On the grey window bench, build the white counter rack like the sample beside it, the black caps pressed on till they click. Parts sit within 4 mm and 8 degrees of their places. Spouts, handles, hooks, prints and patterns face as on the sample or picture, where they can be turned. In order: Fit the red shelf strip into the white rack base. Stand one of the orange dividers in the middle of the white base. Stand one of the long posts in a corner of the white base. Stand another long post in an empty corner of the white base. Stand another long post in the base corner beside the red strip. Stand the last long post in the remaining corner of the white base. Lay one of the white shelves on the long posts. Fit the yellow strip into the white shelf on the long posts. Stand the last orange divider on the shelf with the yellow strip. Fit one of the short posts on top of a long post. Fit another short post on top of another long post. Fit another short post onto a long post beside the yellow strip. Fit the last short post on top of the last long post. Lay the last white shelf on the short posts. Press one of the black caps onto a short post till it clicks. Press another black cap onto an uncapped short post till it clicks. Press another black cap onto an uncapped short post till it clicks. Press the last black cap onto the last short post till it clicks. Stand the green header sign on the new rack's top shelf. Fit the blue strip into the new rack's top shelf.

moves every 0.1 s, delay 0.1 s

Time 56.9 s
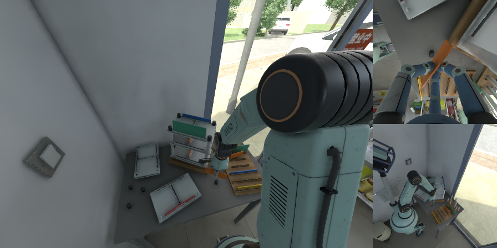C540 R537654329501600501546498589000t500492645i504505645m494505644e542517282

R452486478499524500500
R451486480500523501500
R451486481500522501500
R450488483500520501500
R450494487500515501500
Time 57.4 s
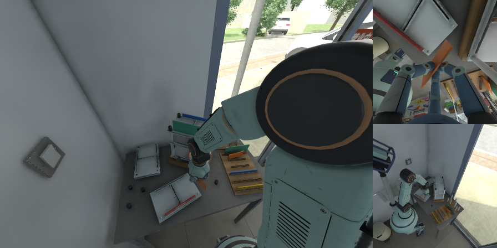C540 R511646318503600501578497562000t500492645i504505645m494505644e536515273

R453502490500510500500
R461514493499506500500
R470525497499503501500
R480536499
R489541500
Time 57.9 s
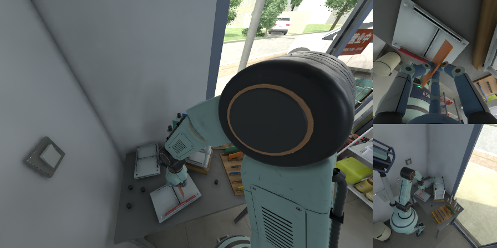C540 R490653314503600501586497550000t500492645i504505645m494505644e523521281

R495534500
R498522500
R500511500
hold
R500500500
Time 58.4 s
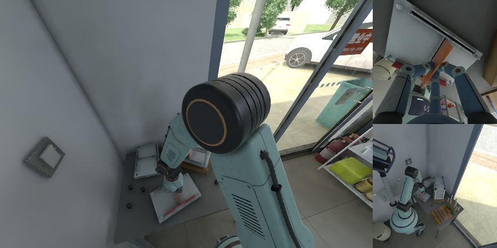C540 R488666314503600501586497550000t500492645i504505645m494505644e517527287

hold
hold
R500502500501500500500
R499504500502500500500
R499505499
R499505499
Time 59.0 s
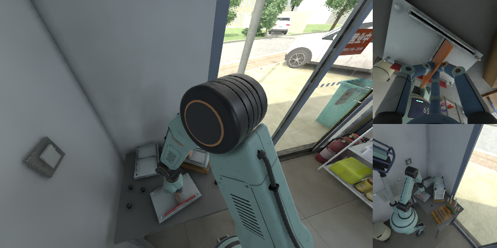C540 R488668314503600503586496550000t500492645i504505645m494505644e516528287

R500505500
R500505501
R500505500
R500504500
R500503500
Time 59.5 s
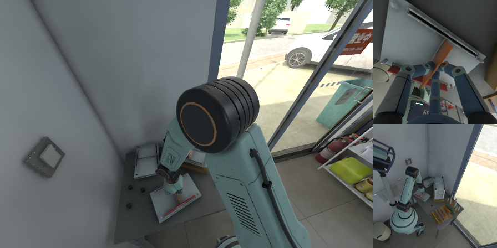C540 R488670314503600503586496550000t500492645i503505645m495505644e514529289

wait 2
Rt500527480i469480467m531481469
Rt500507496i491494494m509494494
Rt500498500i501501500m499501500
Rt500497500i503502500m497502500
R500501500t500494500i507504500m495503500
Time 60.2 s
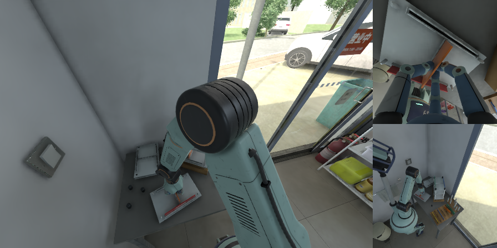C540 R488670314503600503586496550003t500489645i505506646m493506645e514529289

Rt500487501i512505501m491504501
Rt500487501i512505501m491504502
Rt500494501i509503501m492503502
hold
hold
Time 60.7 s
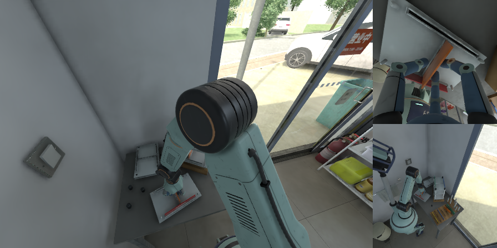C540 R488671314503600503586496550027t500476646i518511646m483511646e514529289

R500498500
R500492500m499500500
R500483500
R501471500
R501460501
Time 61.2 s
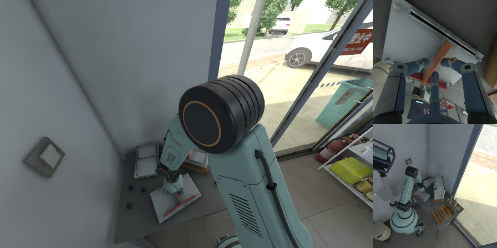C540 R488665314503600503586496550028t500478647i519511646m481511647e518525284

R502452503500499500500
R503448504
R504446506500498500500
R506447509499497499500
R507448512499496499500
